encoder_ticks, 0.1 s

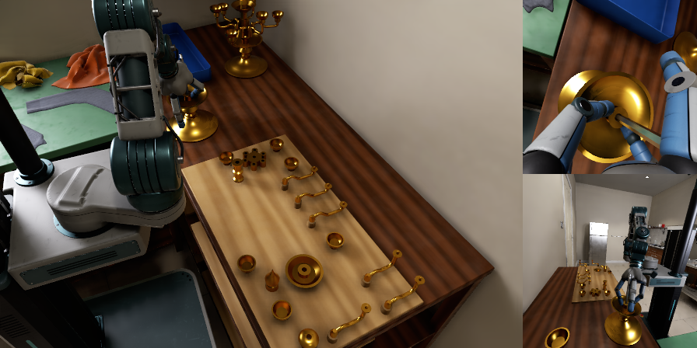R joints 29 -106 28 110 7 12 95, 350 404 128, 22 46 -86, 93 -36 4, 18, tips 0 -4 157, 98 0 156, 0 33 156, -98 0 156. Torso joints 595. Base. Camera 223 -657 853, 24 65 -72, 94 -35 -1
2373,837,2366,3299,2127,2187,3131,18,0,-4,157,98,0,156,0,33,156,-98,0,156,595,0,0,2048

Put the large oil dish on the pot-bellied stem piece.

2372,835,2371,3302,2129,2179,3134,3,0,8,149,98,0,155,0,10,146,-98,0,156,595,0,0,2048
